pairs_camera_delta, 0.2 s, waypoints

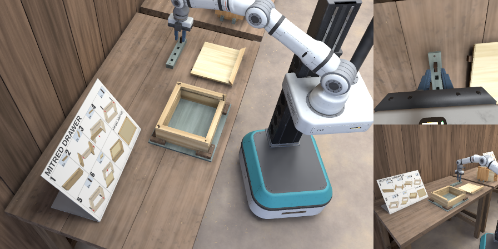R -31 -418 1837, -3 59 81, 95 28 -17, 25. Base. Camera 1303, 3 -59 -81

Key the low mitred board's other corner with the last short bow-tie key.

position x=+0 y=-4 z=-5 grip=-25 | base forward=+0 left=+0 turn_left=+0.0
